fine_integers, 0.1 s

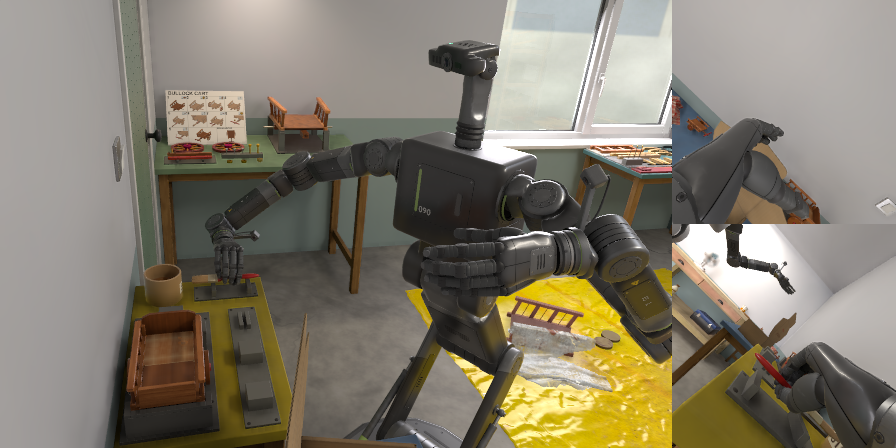R 358 -431 32, 40 60 -69, 19 68 71, 0, tips 16 42 123, 21 52 125, 4 49 123, -12 48 122, -27 49 108. L 509 292 471, 24 -95 -19, -97 -23 -8, 96, tips 15 12 123, 21 -106 124, 4 -106 125, -13 -107 122, -28 -104 102. Base. Camera 1104 641 789, -66 -63 -41, -71 71 6
35785,-43065,3232,4862,25848,10434,0,1577,4226,12280,2150,5227,12457,398,4891,12314,-1234,4794,12194,-2744,4854,10842,50883,29233,47065,15122,-12753,13275,9600,1504,1196,12310,2111,-10563,12425,397,-10617,12531,-1256,-10692,12153,-2814,-10436,10223,0,0,0

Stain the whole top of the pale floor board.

35789,-43109,2037,4737,25930,10352,0,1638,5424,11803,2001,4078,11921,407,4812,12272,-1232,4866,12187,-2597,4695,10764,50875,29240,47064,15111,-12751,13285,9600,1502,1195,12310,2112,-10562,12425,397,-10616,12531,-1257,-10691,12153,-2815,-10435,10223,1,2,0
